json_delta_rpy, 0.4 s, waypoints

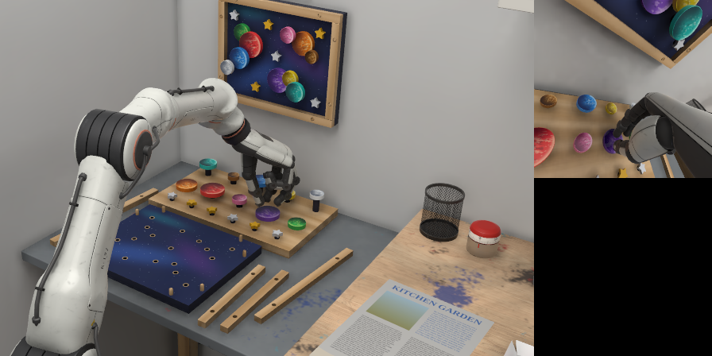R 783 101 75, -1 -1 -100, 83 -55 0, 10, tips 22 55 177, 34 78 178, 9 95 178, -14 57 93, -31 55 84. Base. Camera -470 -688 886, 75 47 -46, 55 -84 3

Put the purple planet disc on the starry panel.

{"arm": {"position": {"x": -1.0, "y": 0.0, "z": -0.1}, "grip": 0.00, "thumb": {"thumb_x": 0.1, "thumb_y": 0.8, "thumb_z": -1.5}, "index": {"index_x": 0.0, "index_y": 2.1, "index_z": -0.3}, "middle": {"middle_x": 0.0, "middle_y": -7.7, "middle_z": -0.5}, "ring": {"ring_x": 0.0, "ring_y": 0.0, "ring_z": -1.4}, "little": {"little_x": 0.7, "little_y": 0.5, "little_z": -1.0}}, "base": {"forward": 0.0, "left": 0.1, "turn_left": 0.0}}
